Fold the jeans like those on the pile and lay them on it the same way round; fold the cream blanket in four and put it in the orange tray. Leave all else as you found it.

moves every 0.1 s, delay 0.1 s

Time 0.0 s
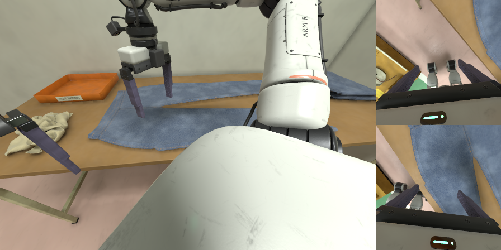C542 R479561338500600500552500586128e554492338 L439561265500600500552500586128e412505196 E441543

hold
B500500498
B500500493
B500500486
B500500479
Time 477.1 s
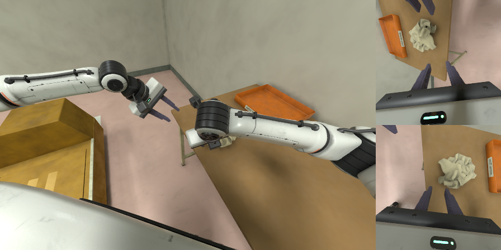C548 R526605320513590542595476522041e590554278 L489595349546582535434558451049e390538294 E515548

R499500501 L498500500
hold
hold
R500500500
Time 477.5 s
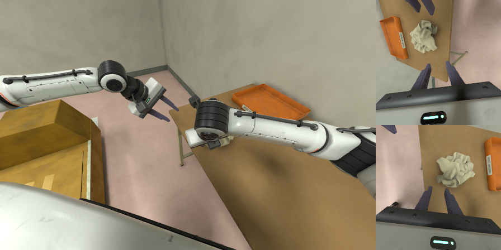C548 R526605320513590542595476522041e590554278 L489595349546582535435558451049e390538294 E515548

hold
hold
R500504503499499498497
R500509506498498496495
R499514510497497493500
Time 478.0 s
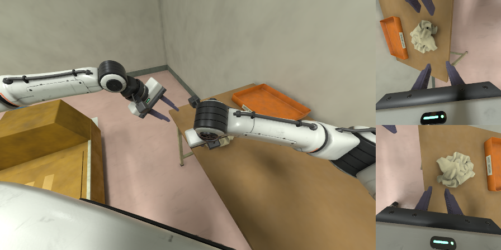C548 R526607321515590541594474523041e589554279 L489595349546582535434558451049e390538294 E515548

R498517512497496491500
R499518513497496491500
R499518513497495492495
R499518513497495492500
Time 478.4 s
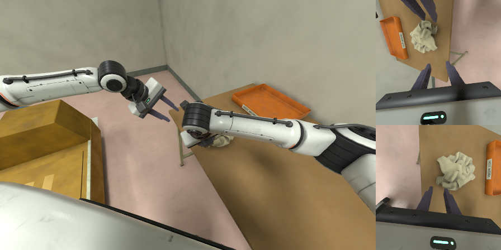C548 R526614326524590537588464529031e581555281 L489595349546582535434558451049e390538293 E515548

R498518512497496491500
R498516511497496491500
R499514511497496493497
R499511509498497495500
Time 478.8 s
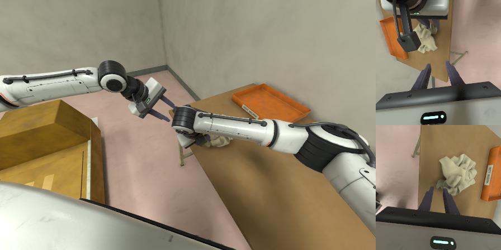C548 R525621331534588534581454537028e572556283 L489595349546582535434558451049e390538293 E515548

R499508506499498496500
R500504503
hold
hold
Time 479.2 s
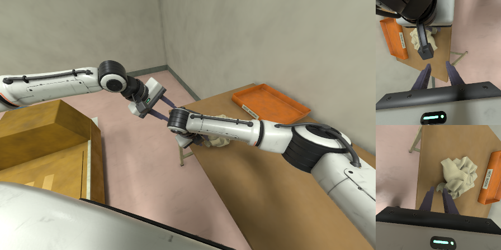C548 R525624333537587534578451540028e569556283 L489595349546582535434558451049e390538293 E515548

hold
R499503501500500500491
R498505502
R499505503
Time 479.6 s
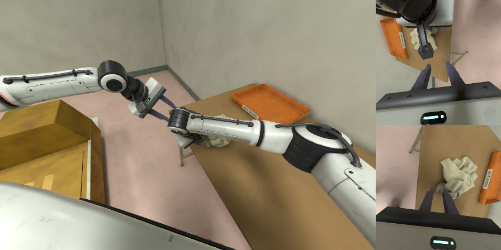C548 R525625334537587534578451540028e568557283 L489595349546582535434558451049e390538294 E515548

R501504503
R502506502
R503507503
R504508504
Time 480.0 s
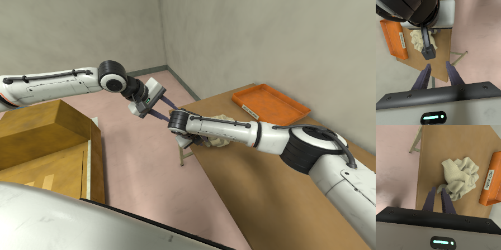C548 R525628335537587534578451540019e568558283 L489595349546582535434558451049e390538293 E515548

R505509504
R504510503
R503509503
R503506502
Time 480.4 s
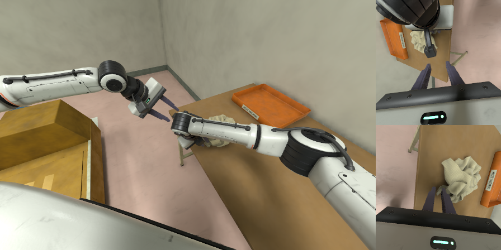C548 R527631336537587534578451540019e568560282 L489595349546582535434558451049e390538293 E515548

R502504502
hold
hold
hold
